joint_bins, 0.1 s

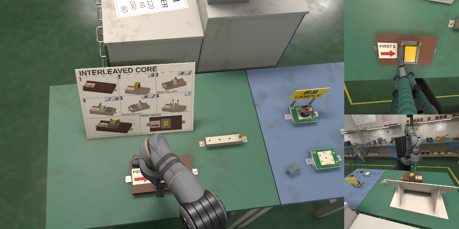R joints 34 -11 -2 122 -21 70 -40, 416 -185 895, -1 -2 -100, 0 -100 2, 10. Torso joints 613. Base. Camera 211 92 2088, 23 -38 -89, -79 -61 5

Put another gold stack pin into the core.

129 128 129 129 130 126 126 1 128 128 128 128
